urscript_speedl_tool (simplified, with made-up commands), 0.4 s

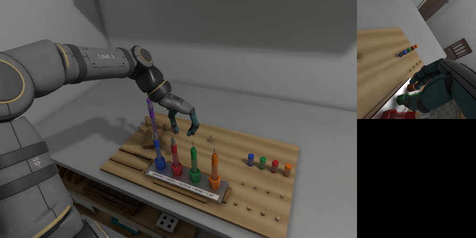R -22 394 485, -4 100 -6, 95 2 -31, 24, tips 12 21 104, 20 57 105, 5 58 105. Base. Camera 1354, -5 59 81, 100 9 0

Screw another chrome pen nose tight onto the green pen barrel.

speedl(in_tool([0.092, 0.046, 0.048, 0.10, -0.19, -1.26]), a=5)
rq_move(179)
set_thumb([0.000, 0.000, 0.000])
set_index([0.000, 0.000, 0.000])
set_middle([0.000, 0.000, 0.000])
set_base([0.000, 0.000, 0.000])
